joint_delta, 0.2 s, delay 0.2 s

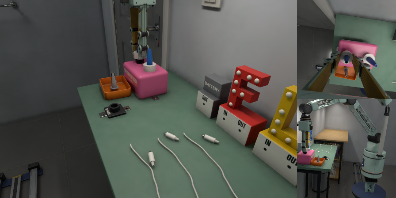R joints -40 46 65 0 69 -140, 753 618 142, -1 0 -100, 1 -100 0, 44. Torso joints 11. Camera 469 -69 369, 36 78 -51, 90 -43 -1

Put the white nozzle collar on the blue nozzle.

R500503509500486500492
